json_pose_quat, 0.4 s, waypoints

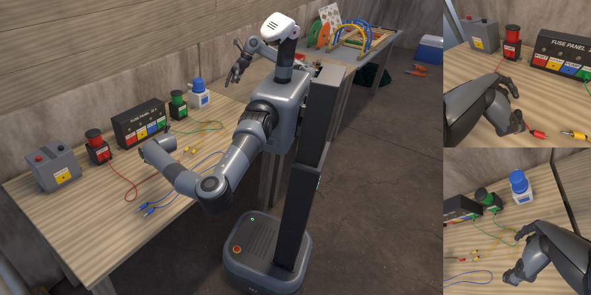R 374 -265 241, -11 85 -52, 57 -37 -73, 49, tips 17 2 124, 28 91 125, 6 44 75, -13 40 67. L 481 246 84, 7 -61 -79, -89 -40 22, 12, tips 17 -26 107, 26 -66 109, 6 -44 75, -13 -40 66. Base. Camera -196 1008 898, 35 -71 -61, -90 -44 0
{"right": {"position": [0.374, -0.265, 0.241], "rotation": [0.481, -0.822, -0.288, -0.103], "gripper": 0.049, "thumb": [0.017, 0.002, 0.124], "index": [0.028, 0.091, 0.125], "middle": [0.006, 0.044, 0.075], "ring": [-0.013, 0.040, 0.067]}, "left": {"position": [0.481, 0.246, 0.084], "rotation": [0.257, 0.812, -0.485, 0.199], "gripper": 0.012, "thumb": [0.017, -0.026, 0.107], "index": [0.026, -0.066, 0.109], "middle": [0.006, -0.044, 0.075], "ring": [-0.013, -0.040, 0.066]}, "base": [0.000, 0.000, 0.000]}

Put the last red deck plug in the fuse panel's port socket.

{"right": {"rotation": [0.480, -0.822, -0.288, -0.103], "gripper": 0.048, "index": [0.027, 0.091, 0.125]}, "left": {"position": [0.450, 0.226, 0.063], "rotation": [0.250, 0.730, -0.602, 0.205], "gripper": 0.013, "middle": [0.006, -0.044, 0.074]}}
